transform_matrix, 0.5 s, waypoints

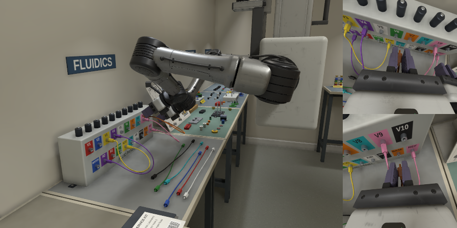R 571 -200 142, 81 -6 -58, -7 -100 0, 13. L 565 -30 211, 81 8 -58, 10 -100 -1, 13. Base. Camera 52 976 494, 35 -90 -25, -93 -36 -2
right matrix: 0.575 -0.073 0.815 0.571 -0.042 -0.997 -0.060 -0.200 0.817 0.000 -0.576 0.142; gripper: 0.013
left matrix: 0.574 0.096 0.813 0.565 0.048 -0.995 0.083 -0.030 0.817 -0.009 -0.576 0.211; gripper: 0.013
base: 0.000 0.000 0.000

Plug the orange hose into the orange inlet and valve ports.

right matrix: 0.578 0.005 0.816 0.615 -0.002 -1.000 0.007 -0.198 0.816 -0.006 -0.578 0.072; gripper: 0.000
left matrix: 0.576 0.003 0.818 0.614 0.002 -1.000 0.003 -0.059 0.818 0.000 -0.576 0.153; gripper: 0.000
base: 0.000 -0.001 0.000
